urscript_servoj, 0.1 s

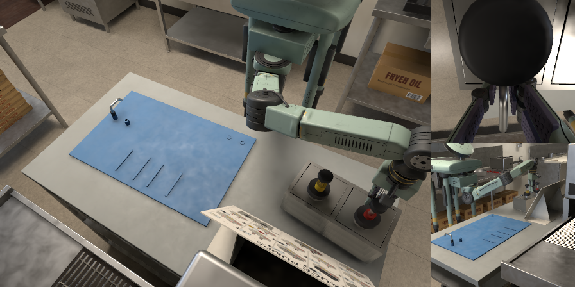R joints -12 117 -84 75 -63 102 100, 550 449 1046, -3 0 -100, -14 -99 0, 16. Torso joints 616. Base. Camera 1031 275 1774, -49 -33 -81, -50 86 -5
servoj([-0.2024, 2.0425, -1.4618, 1.3154, -1.1059, 1.7761, 1.7385])
rq_move(222)
set_torso([0.616])
set_base([0.000, 0.000, 0.0000])

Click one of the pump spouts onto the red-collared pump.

servoj([-0.2054, 2.0460, -1.4606, 1.3053, -1.1033, 1.7837, 1.7339])
rq_move(240)
set_base([0.000, 0.000, -0.0003])
